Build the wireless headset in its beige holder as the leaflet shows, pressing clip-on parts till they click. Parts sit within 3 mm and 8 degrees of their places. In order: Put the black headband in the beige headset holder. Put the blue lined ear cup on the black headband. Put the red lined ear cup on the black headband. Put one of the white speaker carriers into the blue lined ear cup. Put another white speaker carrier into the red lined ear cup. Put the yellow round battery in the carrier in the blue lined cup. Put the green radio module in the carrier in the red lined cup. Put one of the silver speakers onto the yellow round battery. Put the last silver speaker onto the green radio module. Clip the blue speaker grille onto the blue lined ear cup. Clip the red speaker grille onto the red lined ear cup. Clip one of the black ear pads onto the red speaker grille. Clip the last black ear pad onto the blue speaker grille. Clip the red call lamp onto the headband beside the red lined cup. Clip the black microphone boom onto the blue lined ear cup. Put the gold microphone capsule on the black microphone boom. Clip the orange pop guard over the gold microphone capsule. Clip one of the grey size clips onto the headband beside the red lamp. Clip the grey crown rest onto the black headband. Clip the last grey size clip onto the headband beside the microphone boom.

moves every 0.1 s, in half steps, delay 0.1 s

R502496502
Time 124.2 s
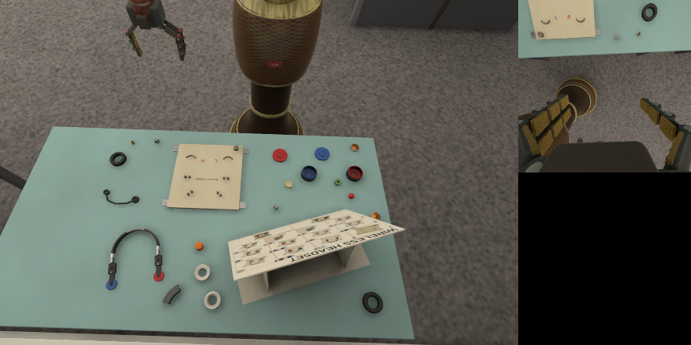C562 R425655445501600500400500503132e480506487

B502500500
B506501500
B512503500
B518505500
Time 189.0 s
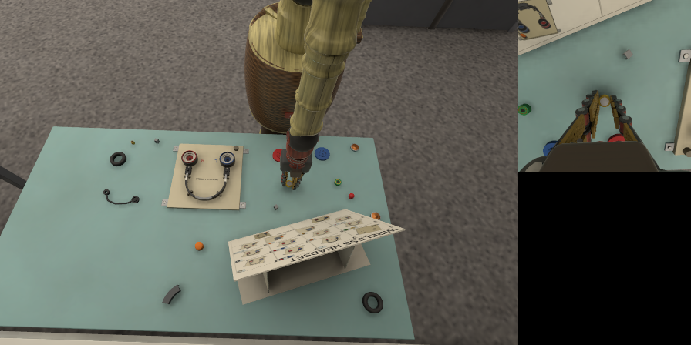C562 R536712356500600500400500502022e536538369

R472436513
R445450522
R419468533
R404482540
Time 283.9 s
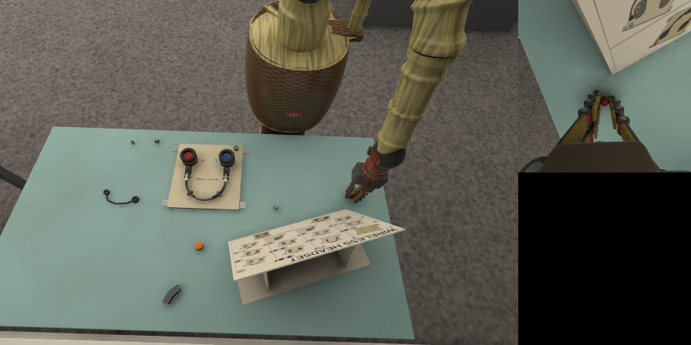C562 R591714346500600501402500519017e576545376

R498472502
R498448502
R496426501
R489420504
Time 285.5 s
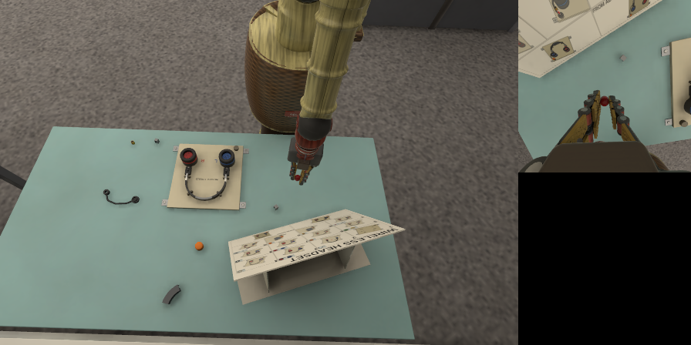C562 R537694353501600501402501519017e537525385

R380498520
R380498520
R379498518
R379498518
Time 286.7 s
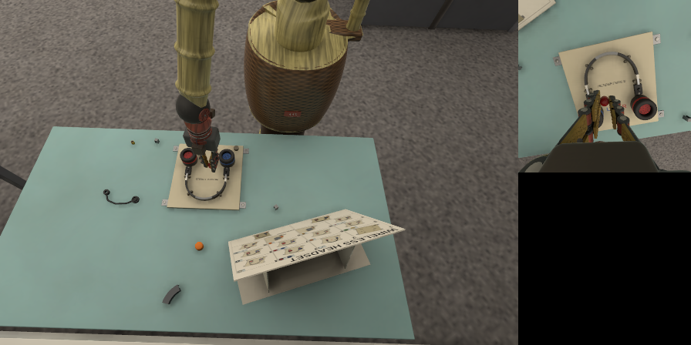C562 R465694364501600500402501519017e490529397

R407512515
R433518510
R467516506
R490508502
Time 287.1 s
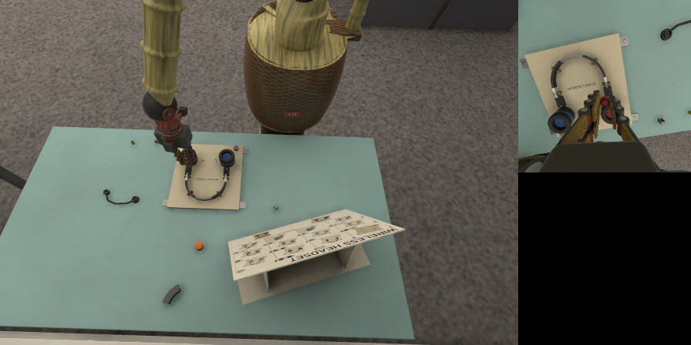C562 R445697367501600500402501519017e479534400

R502502502
R502498502500500500500
hold
hold
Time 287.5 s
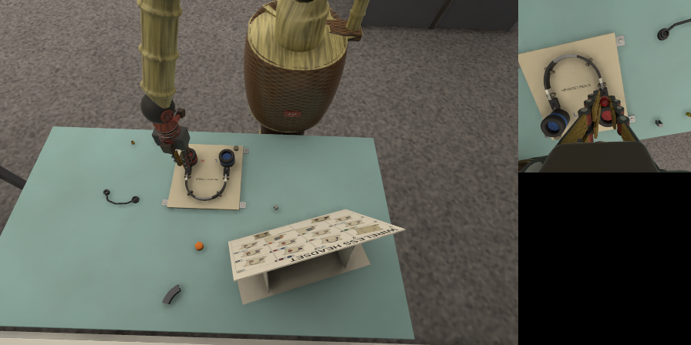C562 R444699367500600501402500519017e478535400

hold
R502498502
R505498503
R507496503
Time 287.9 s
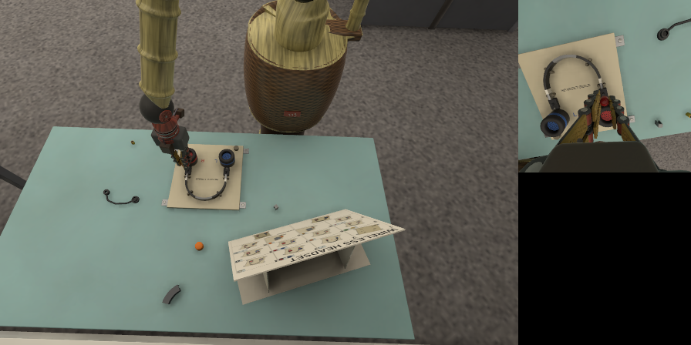C562 R443699367500600501402500519017e478535400

hold
R504496501
hold
hold
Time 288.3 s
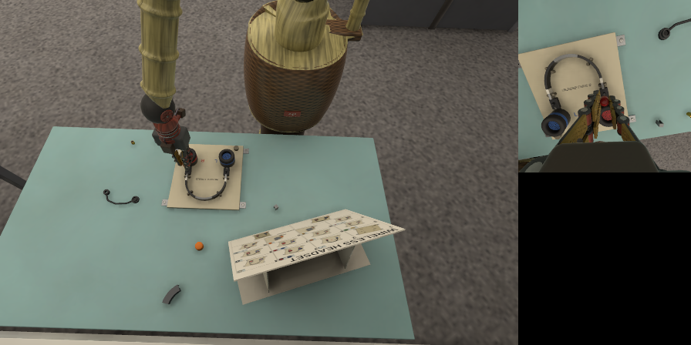C562 R444699367500600501402500519017e478535400

R500512502
R502530502
R503538504
R500532502
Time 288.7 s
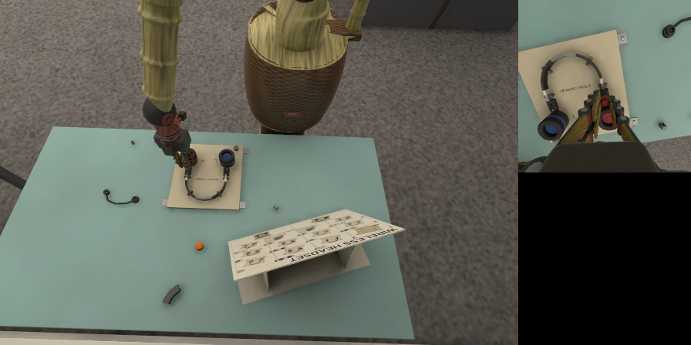C562 R444703367501600501402501519017e477538398

R502520502
R502512502
R502510502
R503512504
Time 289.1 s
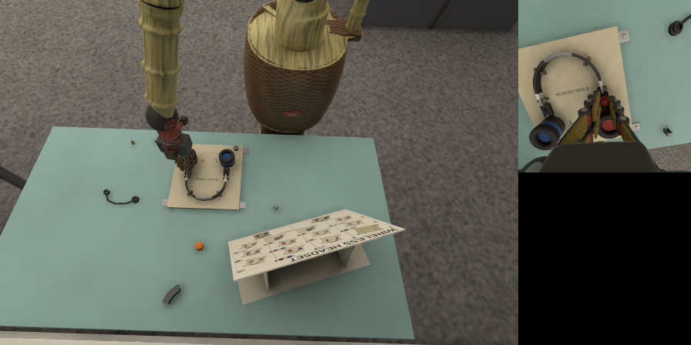C562 R444708367501600501402500519017e476542397

R502512502
R500510502
R502512502
R502516502
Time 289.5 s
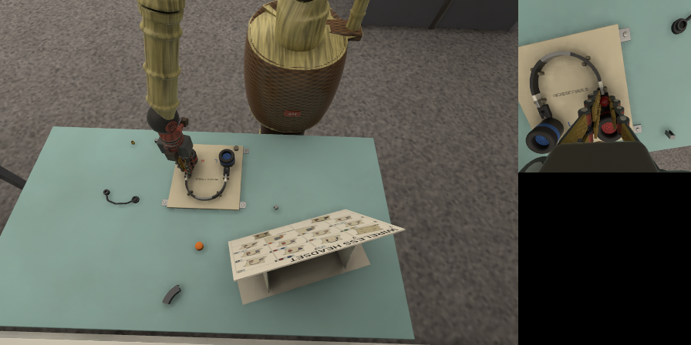C562 R444709367500600501402500518017e475544396

hold
hold
R502504502
R502494502
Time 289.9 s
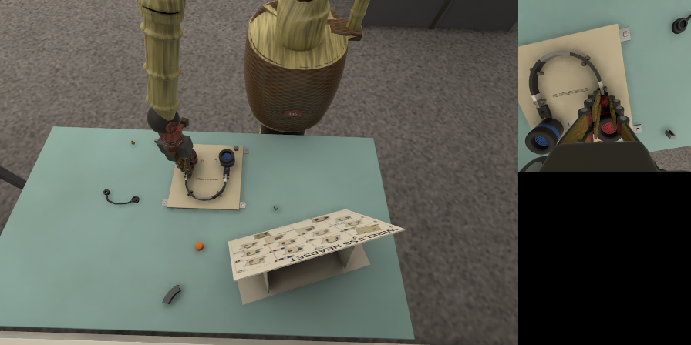C562 R444710367500600501402500519017e475545396

R502492502
hold
hold
R502490502
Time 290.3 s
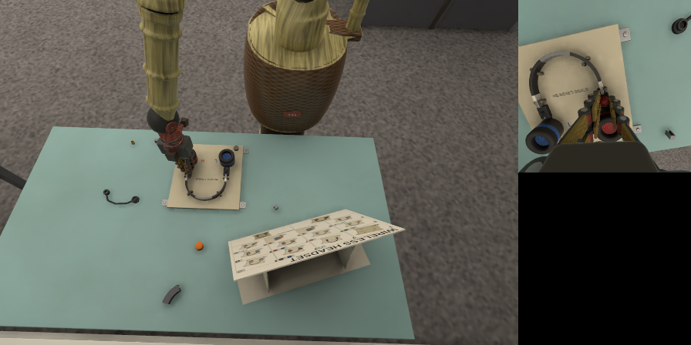C562 R444710367500600501402500519017e475544396

R502490502
hold
R502494502
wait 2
R502500502
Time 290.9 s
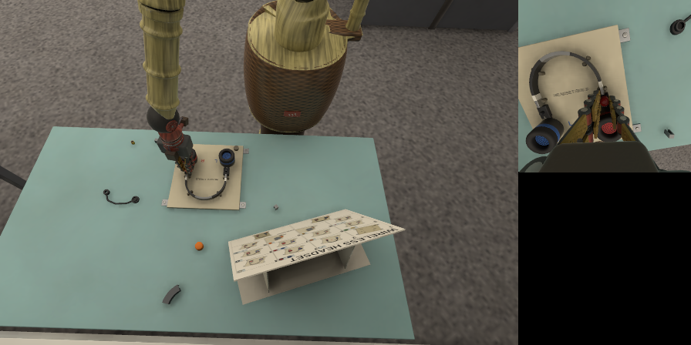C562 R444709367500600501402500519017e475543396

R502506502500500500510
hold
R502500502
hold
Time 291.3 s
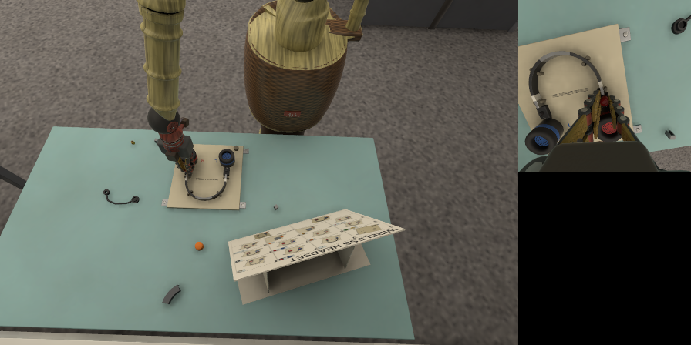C562 R444710367500600501402500518017e475544396

hold
hold
hold
hold
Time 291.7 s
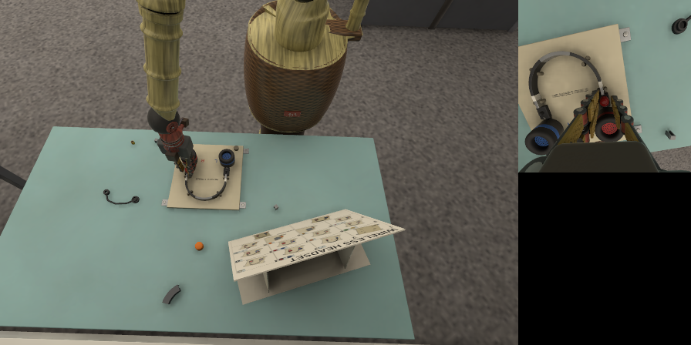C562 R444710367500600501402500519026e475544396

R503492504
R503456504
R498422500500502500512
R482418489498504500500
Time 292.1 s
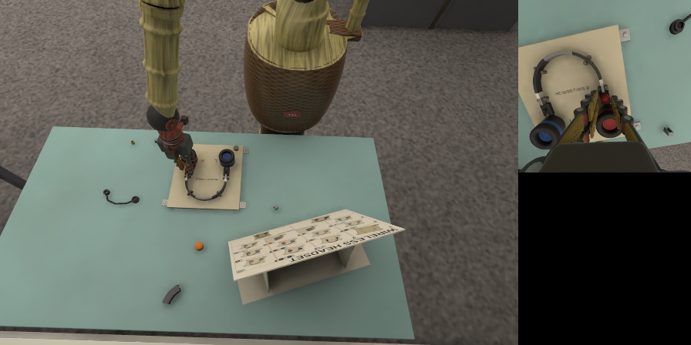C562 R444705367500600501402500519027e476542397

R466446480500508498500
R438472463500516498500
R420486452502524500500
R411492447500532500500
